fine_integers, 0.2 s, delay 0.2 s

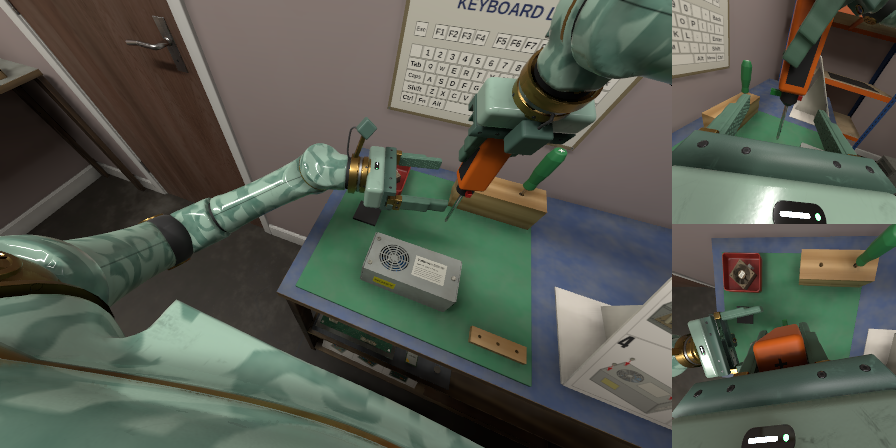R 508 -61 1086, 33 10 -94, 26 -97 -1, 42. L 492 -14 1020, 25 -97 -2, -97 -25 1, 90. Base. Camera 139 27 1346, 52 22 -83, 39 -92 0
50769,-6092,108573,-30130,-3901,-5367,4191,49192,-1408,101964,14118,-10770,13778,9006,0,0,0

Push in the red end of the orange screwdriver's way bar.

57004,-8819,108788,-30606,-1537,-5458,3195,45315,2074,102429,14093,-10846,13824,9706,8,-15,2
